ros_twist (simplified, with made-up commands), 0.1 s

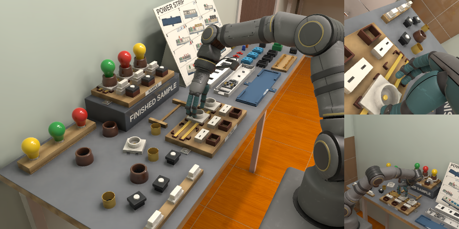R 463 -104 57, 1 0 -100, 3 100 0, 46, tips 13 10 105, 20 69 106, 5 69 106. Base. Camera 92 645 578, 44 -71 -54, -85 -52 0

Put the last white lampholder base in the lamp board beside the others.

twist: {linear: {x: 0.080, y: 0.169, z: 0.027}, angular: {x: 0.00, y: 0.00, z: -0.09}}
gripper: {position: 0.046}
thumb: {thumb_x: 0.000, thumb_y: 0.000, thumb_z: 0.000}
index: {index_x: 0.000, index_y: 0.000, index_z: 0.000}
middle: {middle_x: 0.000, middle_y: 0.000, middle_z: 0.000}
cmd_vel: {linear: {x: 0.000, y: 0.000}, angular: {z: 0.00}}
